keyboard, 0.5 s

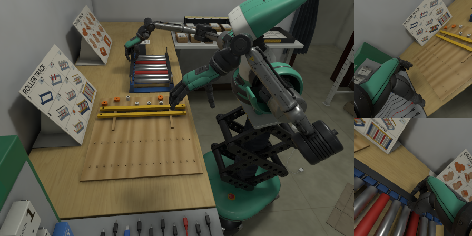R -237 609 1314, 0 100 0, -99 0 -11, 7, tips 15 32 124, 15 62 125, 7 45 63, -10 42 56, -22 42 51. L 65 408 591, 0 100 0, 100 0 -5, 96, tips 15 12 123, 21 -106 124, 4 -106 125, -13 -107 122, -28 -104 102. Base. Camera 710, 3 62 78, 100 -4 0

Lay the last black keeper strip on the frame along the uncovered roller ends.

R> f6 x7
